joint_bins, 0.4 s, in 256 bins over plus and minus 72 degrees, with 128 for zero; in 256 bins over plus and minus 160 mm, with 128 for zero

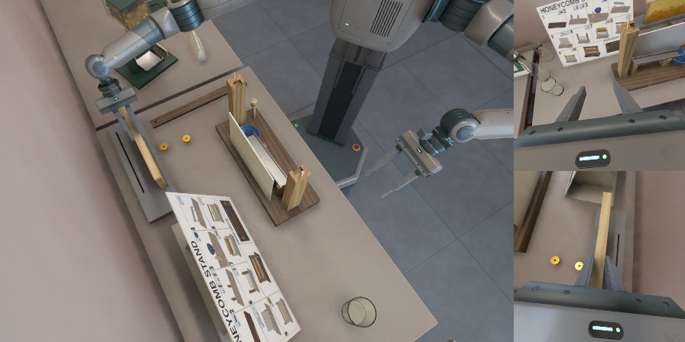R joints 60 55 -49 36 -80 80 -82, 694 -629 167, 32 44 -84, 81 -59 0, 25. L joints 93 62 -102 129 -123 45 37, 600 192 308, 54 -44 -72, -67 -74 -5, 66. Torso joints 869. Base. Camera 1086 12 1178, -39 -16 -91, -40 91 1

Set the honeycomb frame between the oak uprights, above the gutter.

134 133 127 138 127 134 137 38 128 128 128 128 128 128 128 132 128 128 128 128
